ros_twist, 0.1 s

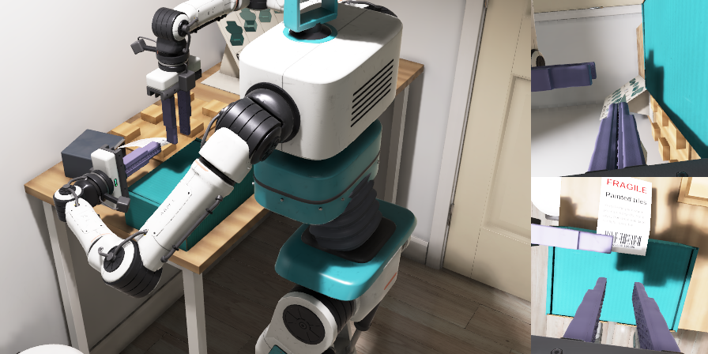R 374 40 198, 0 0 -100, -2 -100 0, 35. L 425 69 156, -1 -100 -2, -6 2 -100, 0. Base. Camera -590 1180 1106, 44 -69 -57, -84 -54 0

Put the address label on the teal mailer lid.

right_twist: {linear: {x: 0.000, y: 0.000, z: 0.000}, angular: {x: 0.00, y: 0.00, z: 0.00}}
right_gripper: {position: 0.035}
left_twist: {linear: {x: -0.127, y: 0.000, z: 0.000}, angular: {x: 0.00, y: 0.00, z: 0.00}}
left_gripper: {position: 0.000}
cmd_vel: {linear: {x: 0.000, y: 0.000}, angular: {z: 0.00}}
